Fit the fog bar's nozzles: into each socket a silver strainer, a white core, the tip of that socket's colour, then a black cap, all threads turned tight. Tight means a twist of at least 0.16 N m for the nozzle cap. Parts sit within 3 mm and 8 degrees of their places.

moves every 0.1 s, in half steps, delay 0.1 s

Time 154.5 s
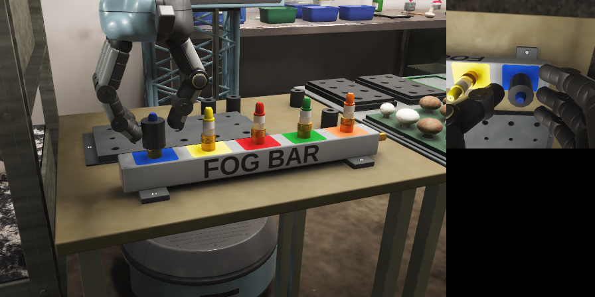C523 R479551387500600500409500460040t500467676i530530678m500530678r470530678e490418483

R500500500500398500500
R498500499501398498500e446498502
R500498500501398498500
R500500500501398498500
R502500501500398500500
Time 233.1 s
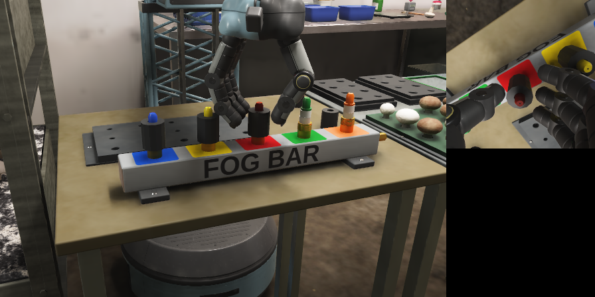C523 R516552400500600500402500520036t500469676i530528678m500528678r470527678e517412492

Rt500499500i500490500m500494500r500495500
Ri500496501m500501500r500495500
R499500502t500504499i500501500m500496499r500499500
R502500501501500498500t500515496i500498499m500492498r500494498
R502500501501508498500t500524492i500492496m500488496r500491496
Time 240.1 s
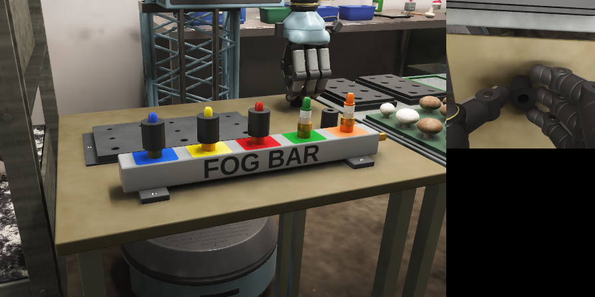C523 R547568489500600500531500405027t500478674i530518676m500528679r470518676e520389515

R493458455500458500500t500510497i500498500m500480494r500498500
R491460437498438499500t500509498
R489464426498424499500t500508498m500483496r500500501
R488468423500414500500t500507498i500501501m500485496r500501501
R489470426500410500500t500505499i500503502m500487497r500503502
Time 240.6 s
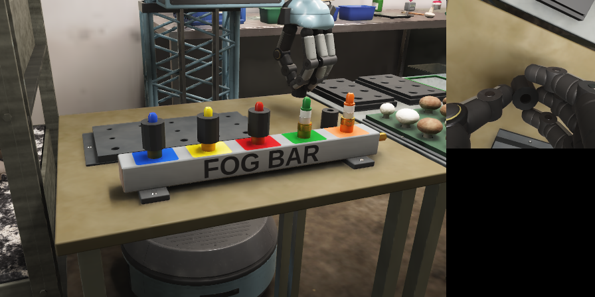C523 R545559477500600500566500425027t500479674i530513675m500528679r470513675e506386514

R490474428500408500500t500503499i500504501r500503501
R491474431498406499500t500502500i500504501m500489497r500504501
R490476435498406499500t500501500i500504501m500490497r500504501
R491478437498408499500t500501500m500491498
R490480439497410501500e433534467
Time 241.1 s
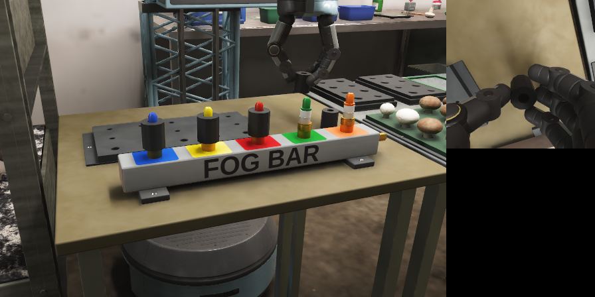C523 R542552459500600500600500497028t500476676i530518677m500527679r470517677e487391505

R492480440497412501500m500491497e435536468
R492480442500412500500
R492480442500412500500
R492482442498412499500t500505498m500492498
R492482440497414501500t500506498i500499500r500499500
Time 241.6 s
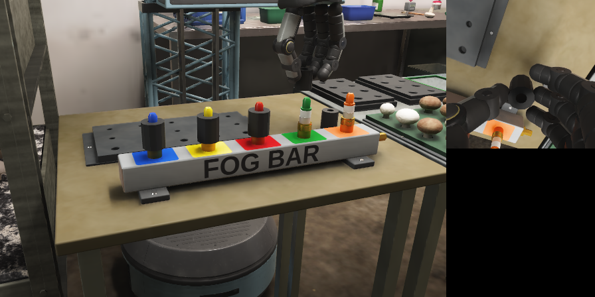C523 R540547445500600501573499568028t500474676i530519677m500525678r470519677e470401497

R490482439497416501500t500507498m500492498
R492482440497418501500t500507498m500491498
R490482439500418500500e459550472
R489480436499420502500e464554472
R489482432497420501500t500505499m500492498
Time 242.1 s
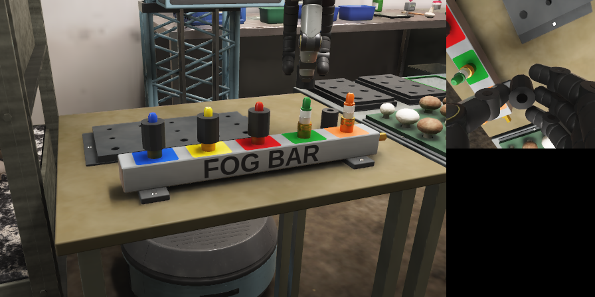C523 R538542430500600500508500600028t500475676i530518677m500526679r470518677e460412491

R489482426497422501500
R490482422498424499500t500504499i500501500r500501500
R490486428500438500500
R492494446499456502500t500503499m500493498
R496498471497476501500
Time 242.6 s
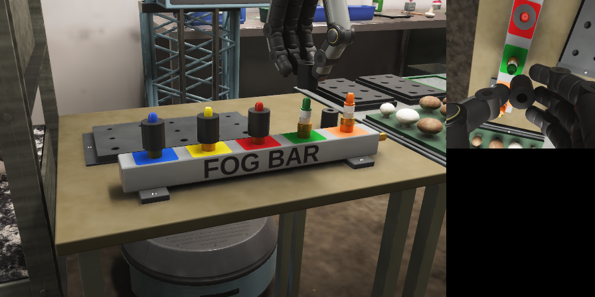C523 R535538411501600501446500584028t500475676i530519677m500526679r470519677e454425484

R500500487
Rt500504499m500492498
Rt500505499m500491498
Rm500491497
R499502502
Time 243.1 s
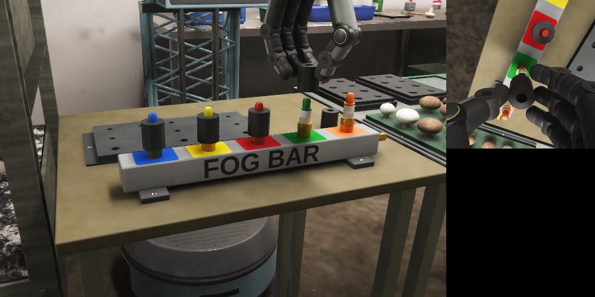C523 R534538407500600500437500578028t500474676i530519677m500525679r470519677e455428482

R499508502501500503500m500493498
R500518500
R500526500503500503500t500505498
R498532499e502522488
R500532500t500504499e500522489
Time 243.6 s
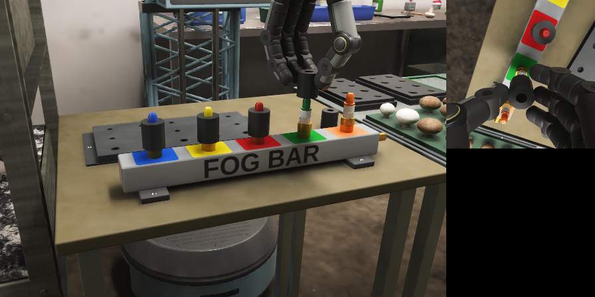C523 R534541407499600501437498578028t500474676i530519677m500525679r470519677e456429481

R500530500e499520491
R500526500t500505499m500492498
R499524502t500506498r500499500
R502522501
R500518500t500505498
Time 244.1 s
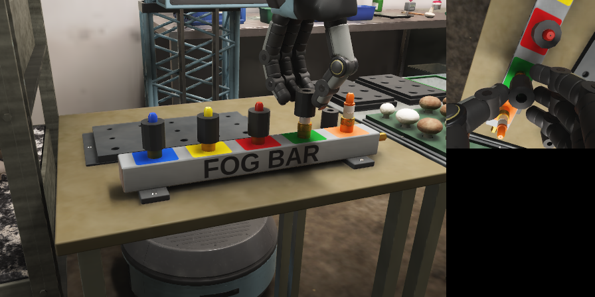C523 R534548407498600502437498578028t500474676i530519677m500525679r470519677e456434479

R500512500t500504499
R500508500r500501500
hold
hold
hold
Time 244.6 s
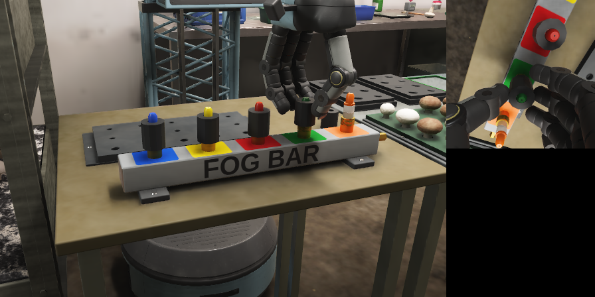C523 R534552407498600502437498578028t500474676i530519677m500525679r470519677e456435478

R497500501500524500500
R497502501500550500500
R500500500501574498500
R500502500501586498500e534460511
R498500499501594498500
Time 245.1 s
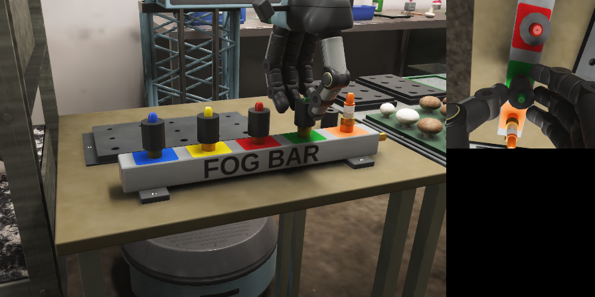C523 R534552407499600502463498593028t500474676i530519677m500525679r470519677e459433479

R499498502500596500500
R497500501500598500500
R500500500500600500500
R500498500501600498500
R500500500501598498500
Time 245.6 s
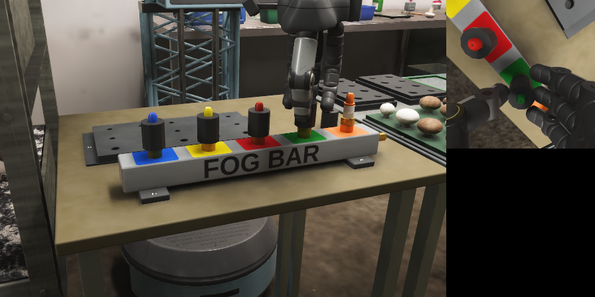C523 R534552407500600502545498589028t500474676i530519677m500525679r470519677e468423482

R500500500500598500500
R500500500500598500500
R500500500500598500500m500493498e534478511
R500500500500600500500
R501500498500602500500
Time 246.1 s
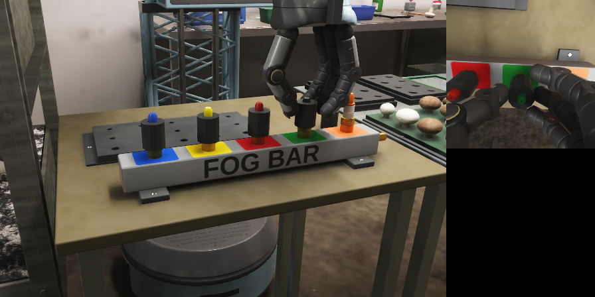C523 R534552407502600501597498524028t500474676i530519677m500525679r470519677e477416485

R501500498500602500500
R501500498500602500500
R501500498500604500500
R501500498500604500500
R501500498500604500500t500506498m500492497
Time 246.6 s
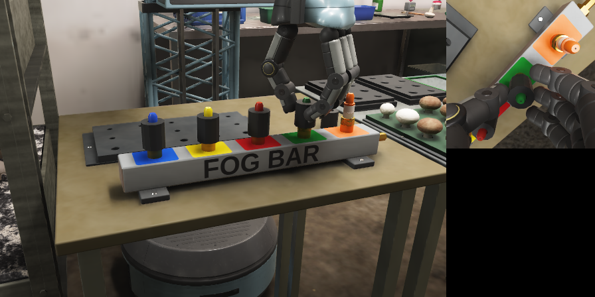C523 R535552407501600499579499439028t500474676i530519677m500525679r470519677e489411488

R499500497500604500500
R499500497500602500500r500499500e543492510
R498500499500604500500t500507498i500499500m500493498
R498500499500606500500t500508498m500492498
R499500497500608500500r500499500
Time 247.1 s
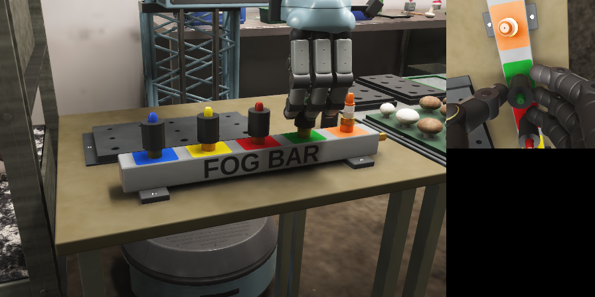C523 R535551407500600499501499400028t500473676i530519677m500524678r470519677e501408491

R499500497500608500500
R499500497500608500500
R498500499500608500500t500507498m500493498
R498502499500608500500i500501500m500494498r500501500
R496502499502608501500t500506498e545508510
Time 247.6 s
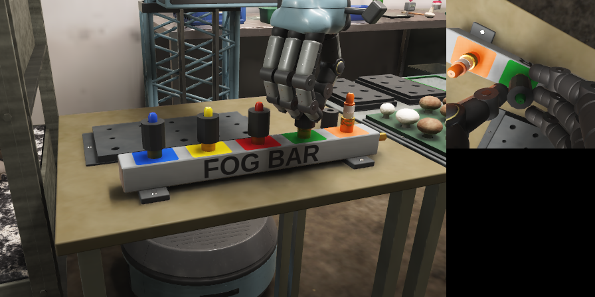C523 R535551407500600499420500440028t500473677i530518677m500524678r470518677e514408494

R496502499502608501500
R496502499499610502500
R498500499499608502500t500508498i500499500
R498502499499606502500t500509497m500493498r500499500
R496502499500604500500m500492498e540514508
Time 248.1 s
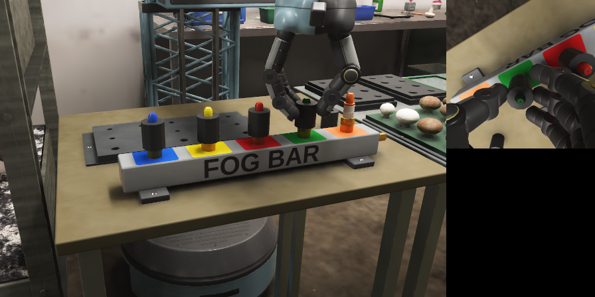C523 R536551407500600500405500531028t500473676i530519677m500524678r470519677e526410497

R496502499500604500500
R496502499500604500500t500507498m500492498
R496500499499592502500
R496500500499576502500t500505499m500493498
R496500500500548500500t500502499m500496499
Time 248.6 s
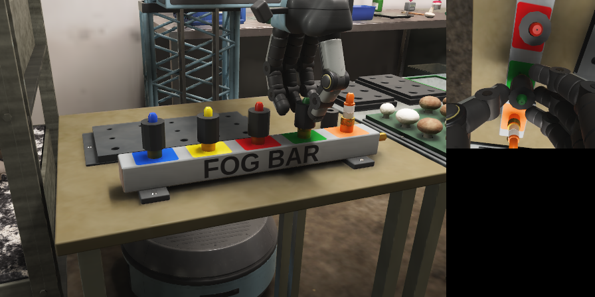C523 R536551406500600500464500593028t500475676i530518677m500526679r470518677e537413500

R497500501500522500500t500499500m500499500
Ri500501500m500500499r500501500
Rt500499500m500500499r500502500
Rt500499500i500502500m500501500
Rt500497500i500503500m500502500r500503500
R500500500t500493500i500508500m500505500r500507500
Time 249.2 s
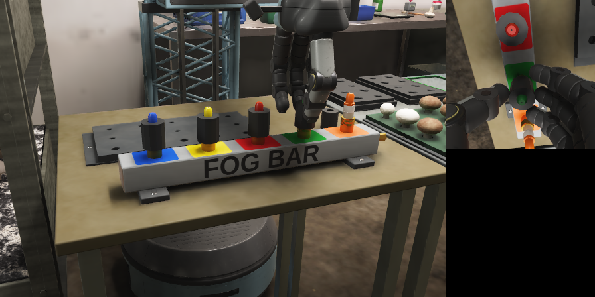C523 R535551406500600500485500599031t500473676i530519677m500527678r470519677e540415501

Ri500509501r500509501
Rt500496500i500508501m500502500r500508501
Rt500499500m500499500
R500500500500496500500r500503500
R500498500500474500500
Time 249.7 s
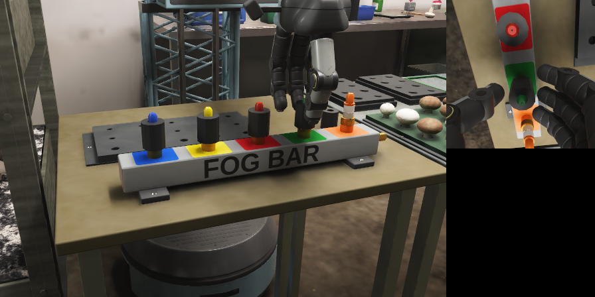C523 R535551406500600500485500599041t500467676i530529678m500531679r470528678e540415500

R501496503500448500500i500501500
R499494502500424500500
R501496503501408498500
R500498500503400499500
R500498500500398500500
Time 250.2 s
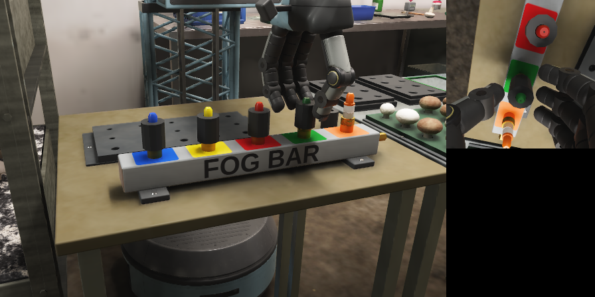C523 R536550406500600500440500580040t500467676i530530678m500530679r470530678e534412499

R500498500500396500500
R500498500500394500500
R500500500501394498500e444490484
R500500500501394498500
R499498502501394498500
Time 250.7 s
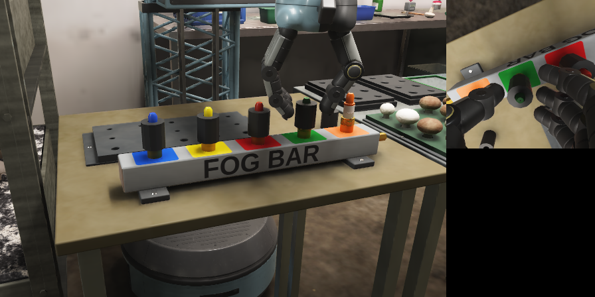C523 R535550406500600500400500501040t500467676i530530678m500530679r470530678e522409496

R500498500500394500500
R500500500500394500500
R500500500500392500500
R499500502501392498500
R499500502501394498500
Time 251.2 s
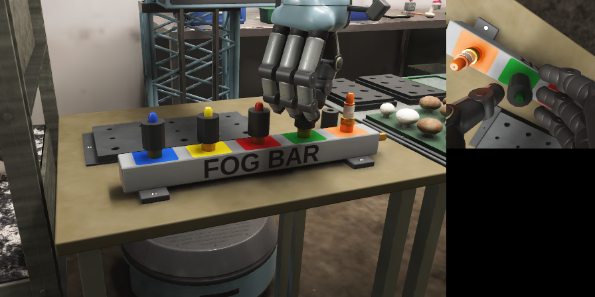C523 R535550407499600500440500420040t500467676i530530678m500530679r470530678e510408493

R499500502500394500500
R500500500500394500500e448506485
R502498501500394500500
R498498499500394500500
R500500500500396500500
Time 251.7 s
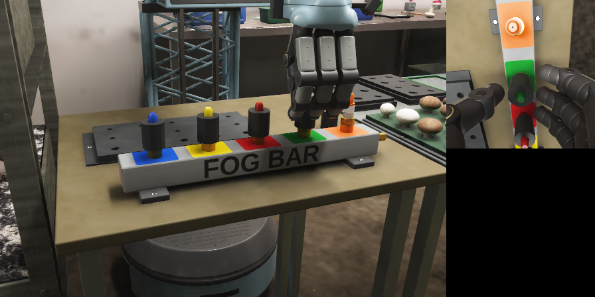C523 R535550407500600500528500404040t500467676i530530678m500530679r470530678e498409490

R500500500500398500500
R500500500500398500500
R498500499500398500500
R500500500500398500500e449520488
R500500500500398500500
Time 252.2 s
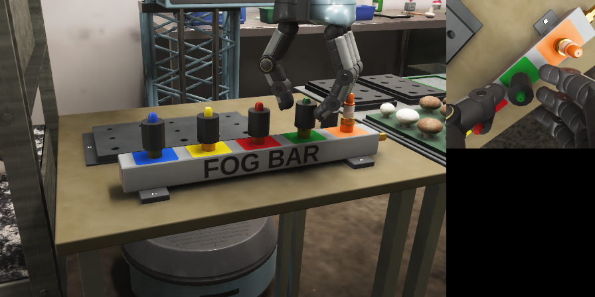C523 R535551407500600500593500463040t500467676i530530678m500530679r470530678e487412487

R500500500500398500500
R500498500500398500500
R500500500500398500500
R498500499500400500500
R500500500499402502500
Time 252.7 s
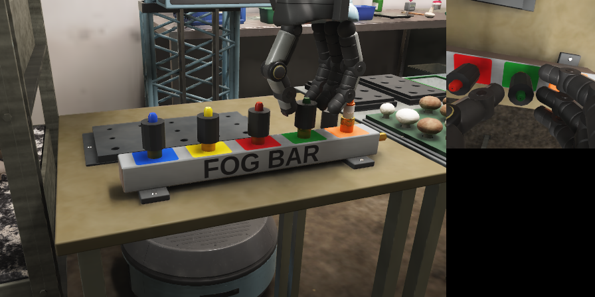C523 R534551407500600500587500550040t500467676i530530678m500530679r470530678e475417484

R499500502497402501500e459526489
R499502502500402500500
R498502499500404500500
R501504498500404500500e452544487
R502502501497404501500t500502500i500499500m500498500r500499500e430568481
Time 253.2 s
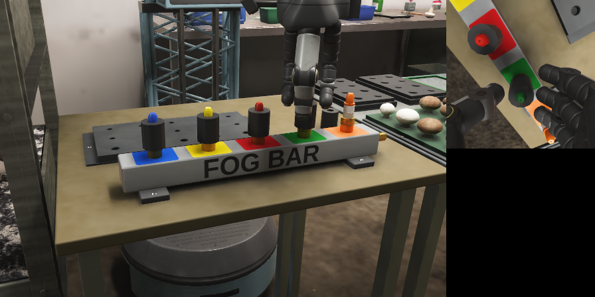C523 R534551407500600500519500598040t500467676i530530678m500530679r470530678e465424482

R496502499497412501500t500505500i500495500m500494500r500496500e432572482
R496500499500426500500t500506500r500495500
R502500501500454500500t500506500i500495500m500494500r500495500
Rt500506500i500495500m500499499r500495500
R500500500t500503499i500499500m500497499r500499500
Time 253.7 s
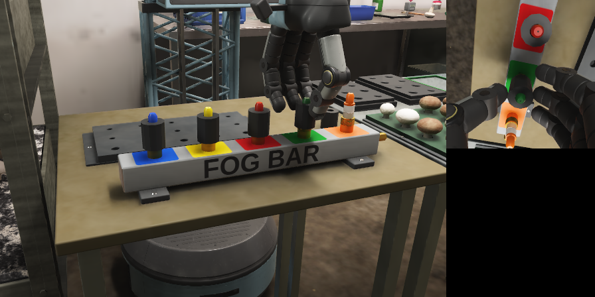C523 R534552407500600500452500588031t500472676i530525678m500526679r470526678e454436479

Rt500511496i500495499m500492498r500496499
R502500501500520500500t500518492i500492497m500488496r500493497
R501500503500546500500t500519493m500487496r500492497
R501500503501572498500i500494498m500486496e541454511
R500502504503588499500t500516494e576422519
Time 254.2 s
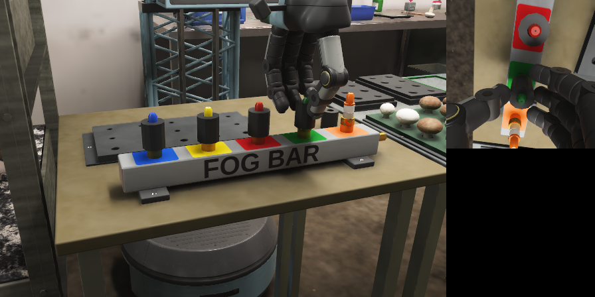C523 R534552407500600500464500593027t500476675i530517676m500526678r470518676e455435479

R502500505503598499500t500514495r500499500e589418524
R503500503500602500500t500513495i500501500m500486496
R503500503500602500500t500512496r500501501
R503502503500600500500t500511497m500487497
R504502501500600500500i500501501
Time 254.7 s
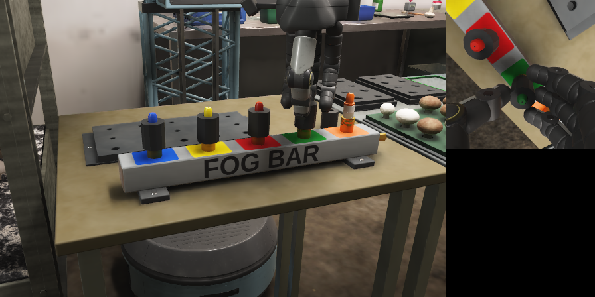C523 R534552407500600500543500590027t500477675i530516675m500527678r470516675e471420483

R504500501500602500500t500510497
R504502500500604500500i500501501r500501501
R505502498500604500500t500508497i500501500m500490497r500502500
R505502498500604500500i500502500
R503502497498604499500t500507498m500491498r500502501
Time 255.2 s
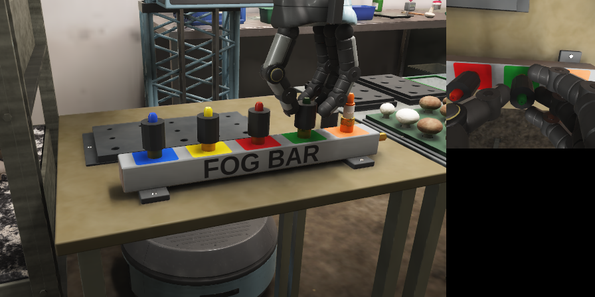C523 R534551408500600501597500524027t500476675i530517676m500526679r470518676e482414486

R501502496498606499500m500489497r500501500
R501502496500606500500t500511497i500499500m500488497r500499500e541490509
R501502496500606500500
R501502498500604500500t500512496i500498500m500488497
R501502498500606500500t500511497i500499500
